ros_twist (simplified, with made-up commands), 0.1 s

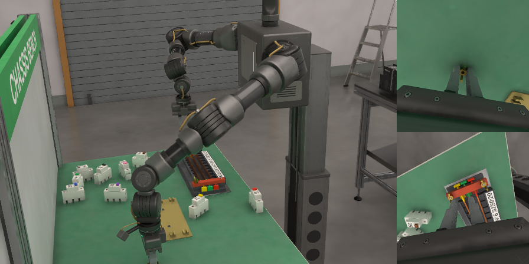R 351 -315 142, 0 0 -100, -99 10 0, 24. L 573 501 15, 0 0 -100, 10 -99 0, 14. Base. Camera 601 1718 895, -14 -92 -35, -99 17 -4

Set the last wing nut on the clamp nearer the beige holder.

right_twist: {linear: {x: 0.000, y: 0.000, z: 0.000}, angular: {x: 0.00, y: 0.00, z: 0.00}}
right_gripper: {position: 0.024}
left_twist: {linear: {x: -0.004, y: -0.008, z: 0.087}, angular: {x: 0.00, y: 0.00, z: 0.00}}
left_gripper: {position: 0.007}
cmd_vel: {linear: {x: 0.000, y: 0.000}, angular: {z: 0.00}}
